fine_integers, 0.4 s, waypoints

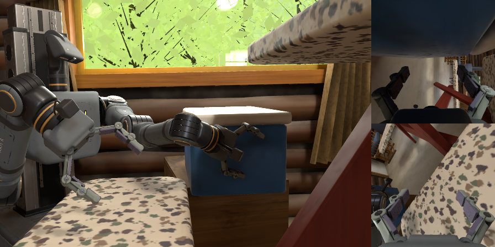R 695 -193 552, 59 48 -65, 0 -80 -60, 106. L 714 221 521, 25 89 -39, 31 31 90, 106. Camera 1153 -510 696, -68 73 -10, 73 68 -2
69521,-19257,55157,-23988,2563,-7780,10594,71358,22082,52131,6297,25191,17137,10600

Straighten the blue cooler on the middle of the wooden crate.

69519,-19269,55167,-23998,2561,-7786,10452,71487,22539,51613,6090,24996,17394,10600
